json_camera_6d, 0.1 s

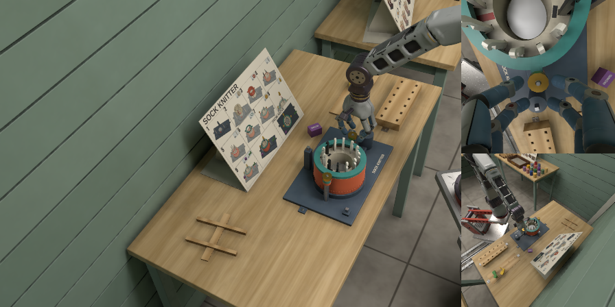R 406 -72 1677, 10 68 73, -74 -44 52, 38, tips 18 -27 146, 18 27 147, -18 21 145, -18 -21 145. Camera 1335, -10 -68 -72
{"arm": {"position": [0.406, -0.072, 1.677], "rotation": [-0.670, 0.587, -0.455, -0.735, -0.439, 0.516], "gripper": 0.038, "thumb": [0.018, -0.027, 0.146], "index": [0.018, 0.027, 0.147], "middle": [-0.018, 0.021, 0.145], "ring": [-0.018, -0.021, 0.145]}}

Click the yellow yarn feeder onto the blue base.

{"arm": {"position": [0.405, -0.080, 1.668], "rotation": [-0.670, 0.587, -0.455, -0.735, -0.439, 0.516], "gripper": 0.035, "thumb": [0.018, -0.026, 0.146], "index": [0.018, 0.026, 0.147], "middle": [-0.018, 0.024, 0.146], "ring": [-0.018, -0.025, 0.146]}}
